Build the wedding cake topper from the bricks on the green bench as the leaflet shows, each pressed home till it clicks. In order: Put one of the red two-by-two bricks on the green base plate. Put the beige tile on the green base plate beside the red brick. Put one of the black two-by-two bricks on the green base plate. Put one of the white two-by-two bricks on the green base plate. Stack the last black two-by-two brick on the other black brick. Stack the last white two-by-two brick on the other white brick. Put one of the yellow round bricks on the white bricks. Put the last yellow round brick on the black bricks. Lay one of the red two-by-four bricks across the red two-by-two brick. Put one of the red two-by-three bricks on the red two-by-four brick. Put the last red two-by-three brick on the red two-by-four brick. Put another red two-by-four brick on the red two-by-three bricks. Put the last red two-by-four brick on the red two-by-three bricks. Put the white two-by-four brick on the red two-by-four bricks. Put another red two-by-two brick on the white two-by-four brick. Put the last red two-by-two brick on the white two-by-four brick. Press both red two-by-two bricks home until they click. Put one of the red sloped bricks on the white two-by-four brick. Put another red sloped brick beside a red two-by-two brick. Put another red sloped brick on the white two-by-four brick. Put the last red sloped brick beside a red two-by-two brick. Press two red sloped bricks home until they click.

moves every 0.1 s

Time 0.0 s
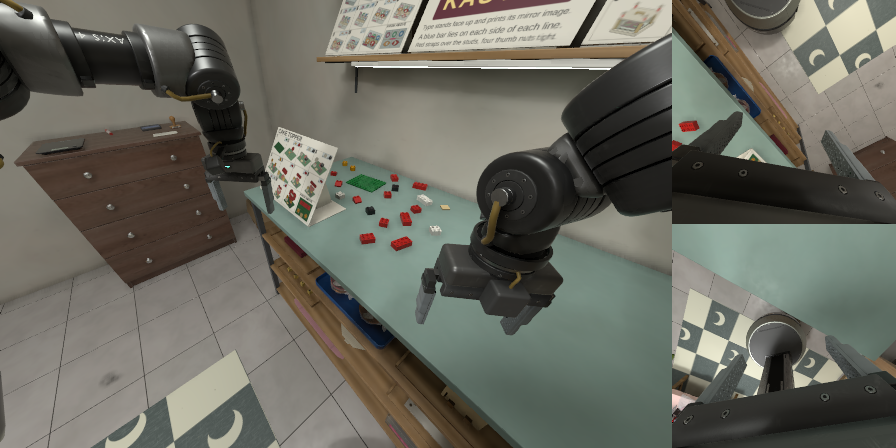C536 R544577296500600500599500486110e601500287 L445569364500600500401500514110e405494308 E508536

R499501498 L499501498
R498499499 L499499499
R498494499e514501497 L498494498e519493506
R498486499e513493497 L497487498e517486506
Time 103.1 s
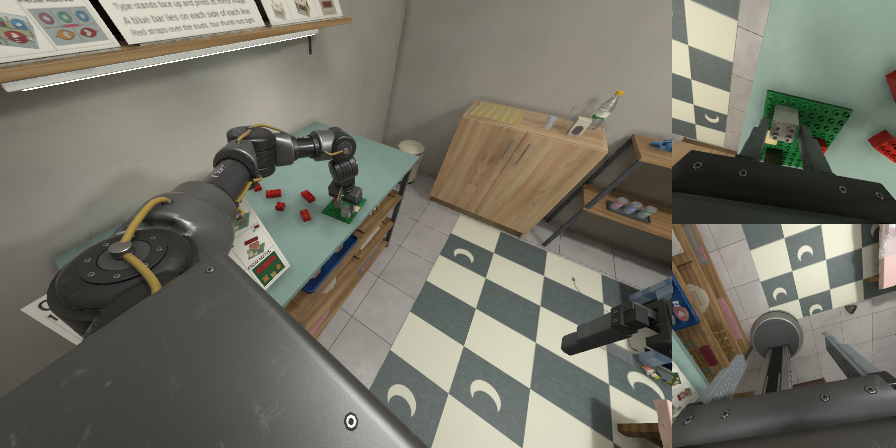C547 R581572260500600500577500436110e632499215 L511649408510598518413500549040e455565367 E540547

L502497498
L500491497
L496482498501501500512e485489501
L481473499503504501500
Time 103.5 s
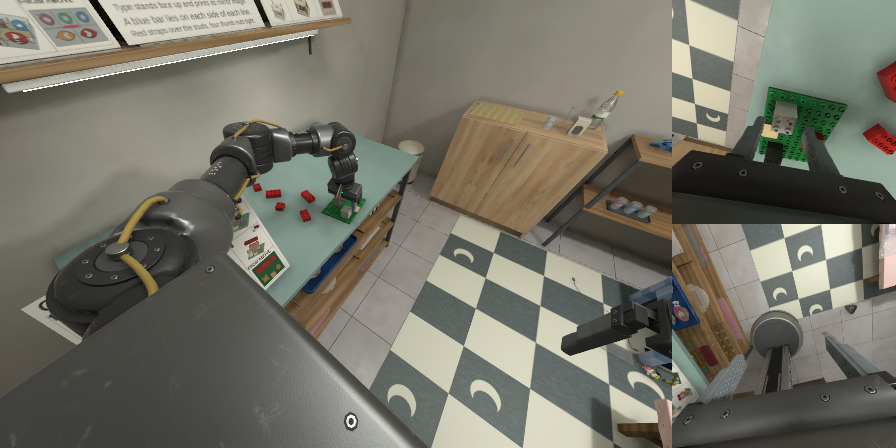C547 R581572260500600500577500436110e632500215 L510644407510598519413499549052e454563367 E540547

L464471501505508501500
L446480504504509502500
L437494506501507503500
L431502508498505504500
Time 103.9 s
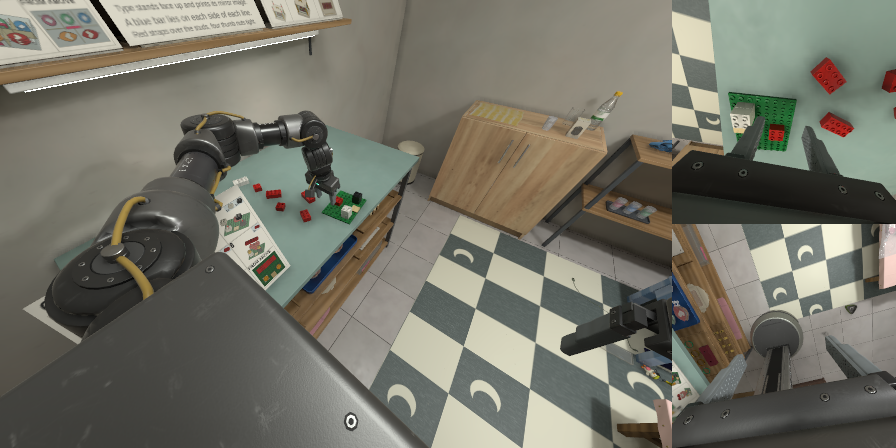C547 R581572260500600500577500436110e632500215 L489638410510597522419495558052e436558365 E540547

L432504509497504504500
L431503509497503505500
L430503508497503505500
L431502506497503504500
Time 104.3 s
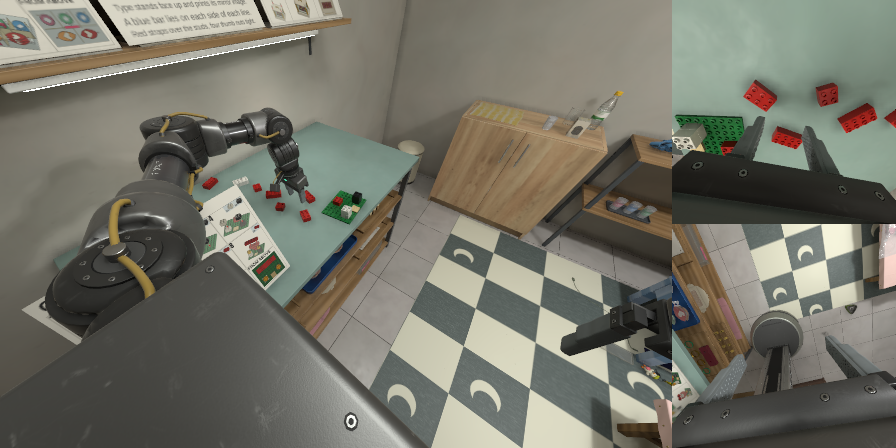C547 R581572260500600500577500436110e632500215 L460639414505598518422492562052e419557360 E540547

L431502505497504504500e470495486
L431502502497505505500
L431502499496506505500
L431503495496506505500
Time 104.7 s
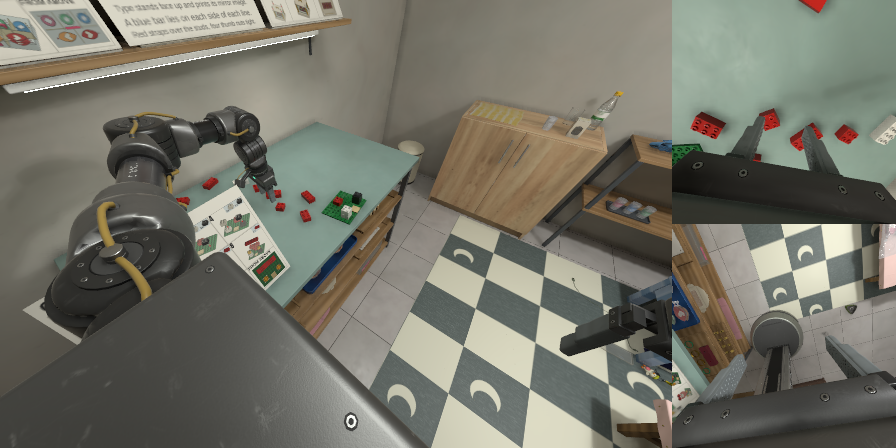C547 R581573260500600500577500436110e632500215 L433640415500599513428491569052e407554354 E540547

L431502492496508505500
L431502489497509505500
L432502485497511505500
L432502481496512505500
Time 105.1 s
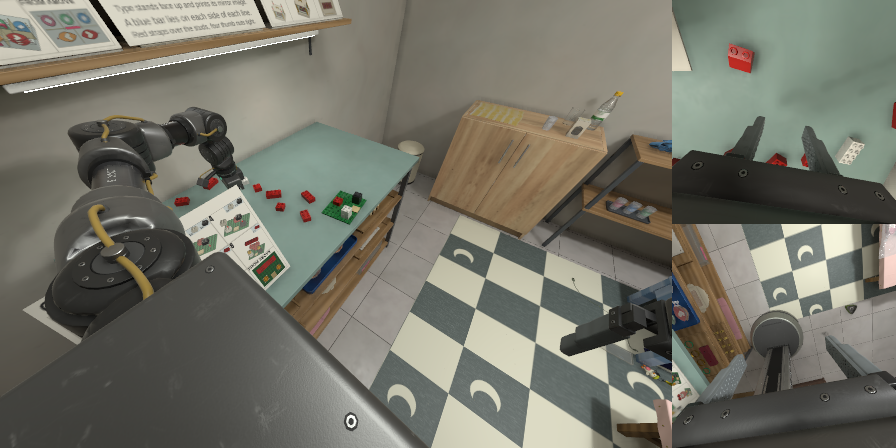C547 R581573260500600500577500436110e632500215 L405641411495599509438490578052e397554347 E540547

L434501478496513505500
L436501476496513504500
L436501473496514504500
L437501470496514504500
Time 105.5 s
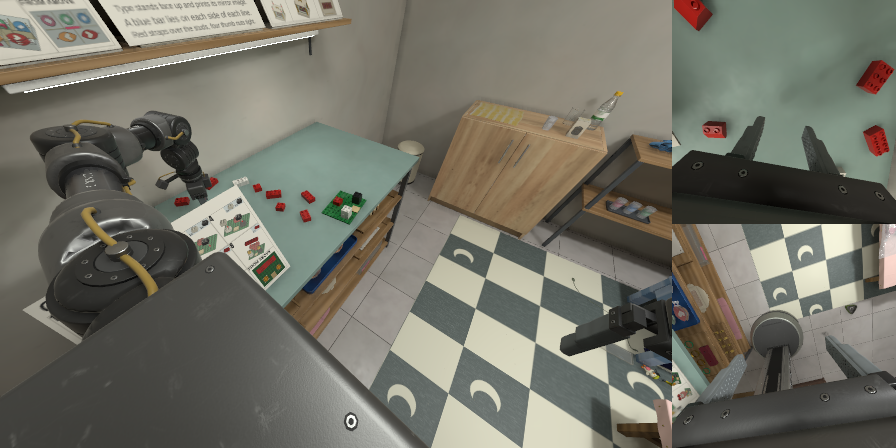C547 R581573260500600500577500436110e632500215 L378641402491600505454492589052e389553339 E540547

L439500468496514504500
L440499465495513504500
L442498463496513504500
L445497460496512504500e496503496
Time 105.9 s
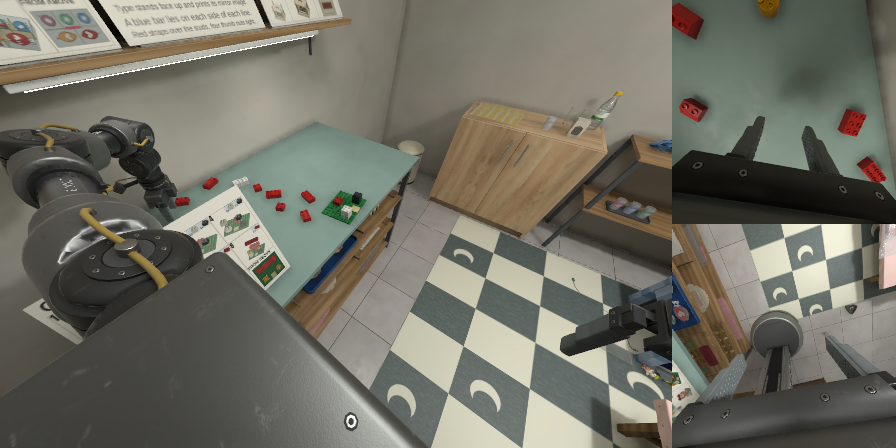C547 R581573260500600500577500436110e632500215 L353640390486599502472495596052e382551331 E540547

L447497455496512503500e495504493
L449497453496512503500e495503493
L451499451496512503500e496502494
L461504457497509503500
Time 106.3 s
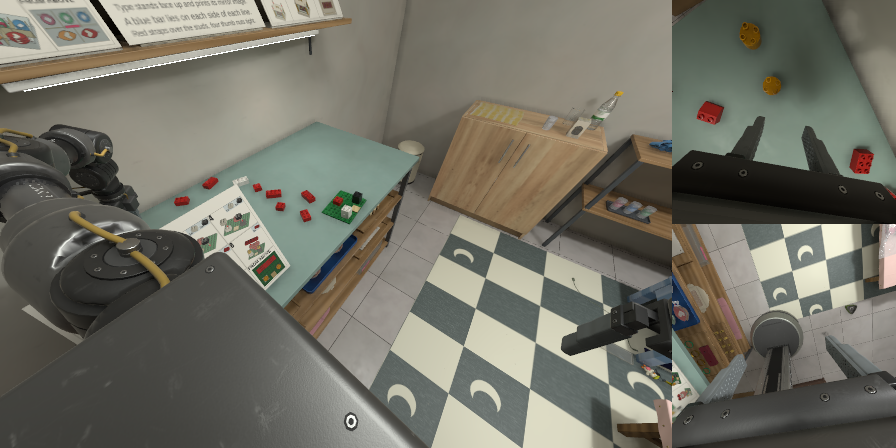C547 R581572260500600500577500436110e632499215 L330639373482598499489499599052e376548322 E540547

L471508465497507502500
L484511476498504501500
L493512485499502501500
L502509491
